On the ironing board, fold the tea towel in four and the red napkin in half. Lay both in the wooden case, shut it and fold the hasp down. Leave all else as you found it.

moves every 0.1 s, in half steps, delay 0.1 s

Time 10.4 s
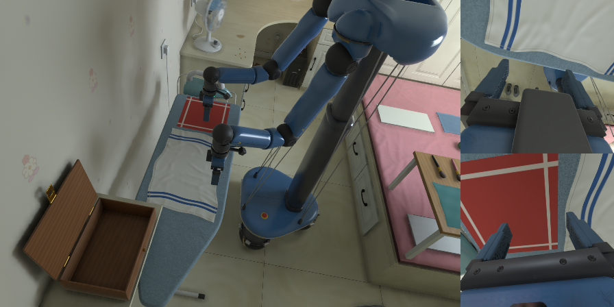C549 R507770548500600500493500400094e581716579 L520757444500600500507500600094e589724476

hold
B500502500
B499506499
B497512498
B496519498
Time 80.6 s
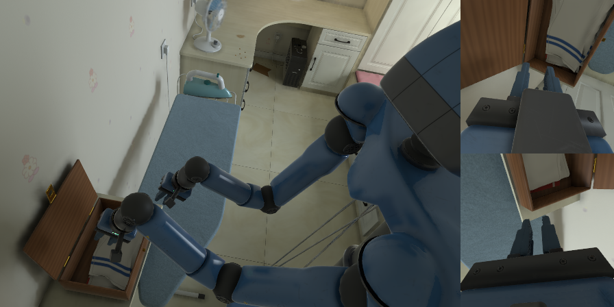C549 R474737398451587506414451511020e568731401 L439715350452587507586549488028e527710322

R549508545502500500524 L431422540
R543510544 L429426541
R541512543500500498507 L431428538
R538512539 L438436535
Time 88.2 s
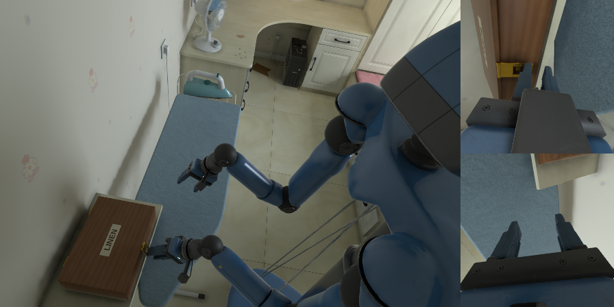C549 R493741416451587506414450511060e586737406 L469767360419557511557582493021e580737304

L492504501
L494502501
hold
L498500500
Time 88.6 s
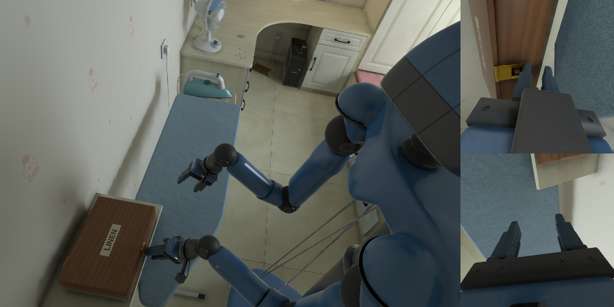C549 R493741416451587506414450511060e586737406 L467768361419557511557582493021e578737305

L498500500
hold
L498500500
L496498501
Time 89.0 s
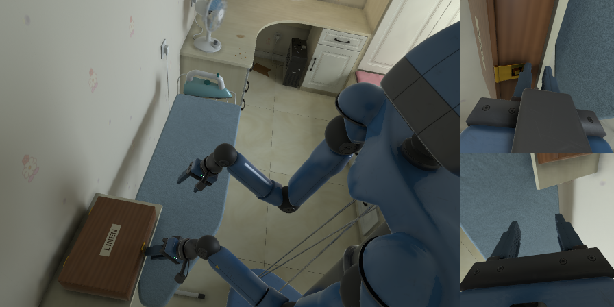C549 R493741416451587506414450511060e586737406 L467768361419557511557582493021e578737306

hold
L498500500
L498500500
hold
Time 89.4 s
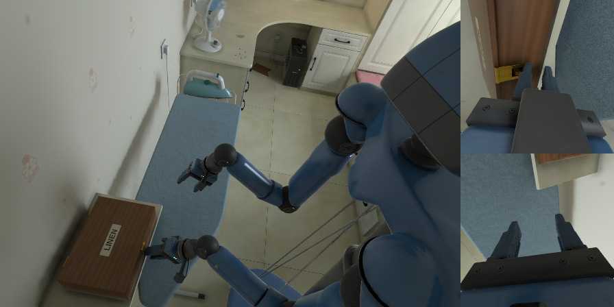C549 R493741416451587506414450511060e586737406 L466768361419557511557582493021e577737306

L498498500
hold
hold
hold
L518488495
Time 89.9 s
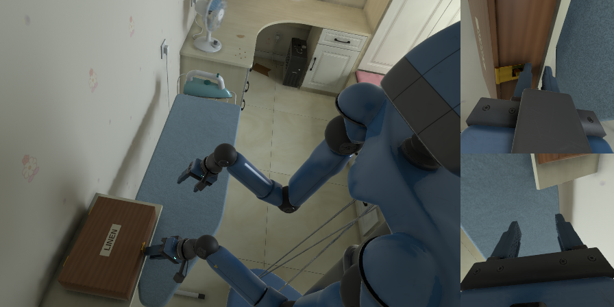C549 R493741416451587506414450511060e586737406 L466768361419558511557582493021e577737306

L539476492500502500508
L549470489497502496500
R502498500 L550462485499500492523
L556452480498500488500
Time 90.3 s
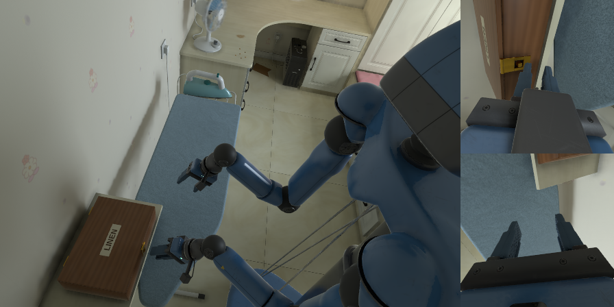C549 R493741416451587506414450511060e586737406 L473763359420558511558581492021e582738303

L559444477498500484533
L555446478498500484500
L550452481498500486509
L538462484499500490500
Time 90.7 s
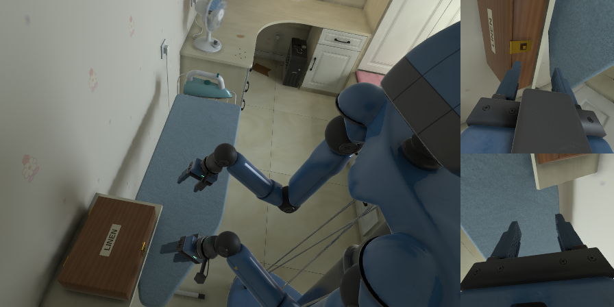C549 R493741416451587506414450511060e586737406 L485752355426566510566575491055e586738299

L527472488499500492500
L513486494
L504496499
hold
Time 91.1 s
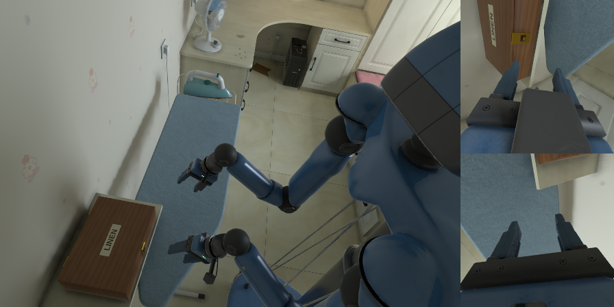C549 R493741416451587506414450511060e586737406 L491746352430571510570571490060e587738299

hold
hold
hold
hold
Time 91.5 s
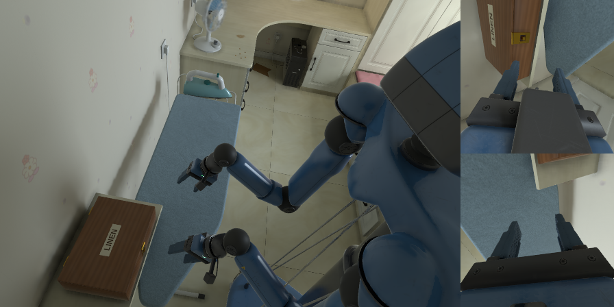C549 R493741416451587506414450511060e586737406 L491746352430571510570571490060e587738299

hold
hold
hold
hold
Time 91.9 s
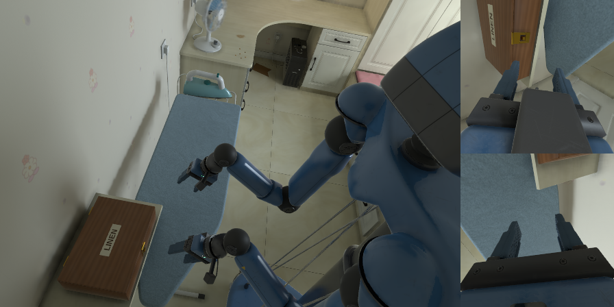C549 R493741416451587506414450511060e586737406 L492746352430571510570571490060e587738299

done
